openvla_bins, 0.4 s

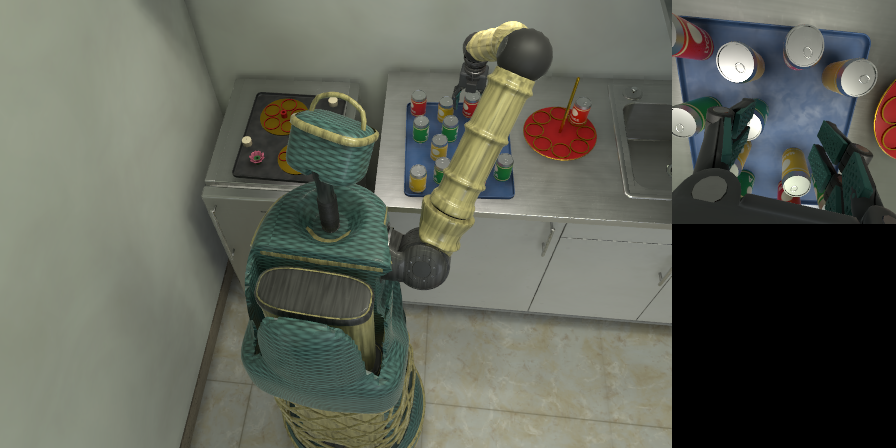R 432 -390 1956, 8 54 84, 95 20 -22, 72. Base. Camera 1602, -8 -55 -83

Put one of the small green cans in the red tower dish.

88 141 133 127 127 126 165 128 128 128
